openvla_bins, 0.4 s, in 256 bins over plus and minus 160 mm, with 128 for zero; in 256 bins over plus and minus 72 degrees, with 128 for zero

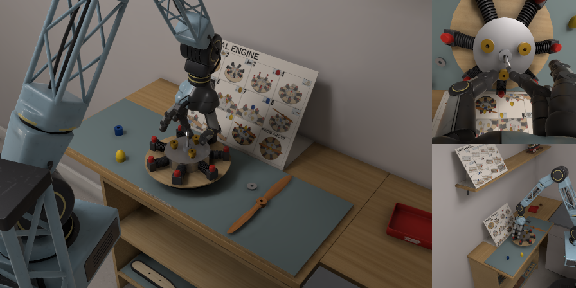R -55 -26 1445, -7 78 62, -81 -41 42, 20, tips 0 -23 176, 30 97 176, 0 20 179, -30 101 174. Base. Camera 1844, 1 -81 -59

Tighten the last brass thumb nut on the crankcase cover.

127 119 122 128 128 128 48 128 122 128 128 136 124 128 133 127 128 134 125 128 128 128
